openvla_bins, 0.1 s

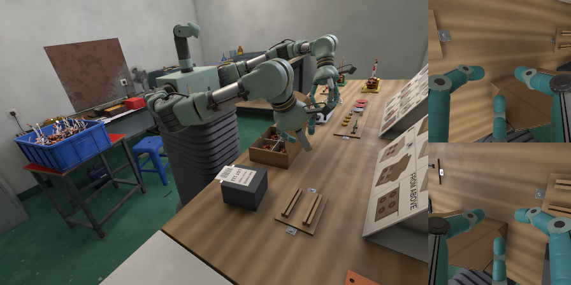R 266 -11 601, 57 57 59, -69 72 -3, 46, tips 0 -31 147, 27 16 146, -27 16 146. L 451 -153 811, 1 100 -4, -19 -4 -98, 46, tips 0 31 147, 27 -16 146, -27 -16 147. Base. Camera 472, -16 -88 -46

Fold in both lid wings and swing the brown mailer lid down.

122 127 133 128 128 128 84 128 128 128 128 128 128 128 128 128 122 127 133 128 128 128 83 128 128 128 128 128 128 128 128 128 128 128 128
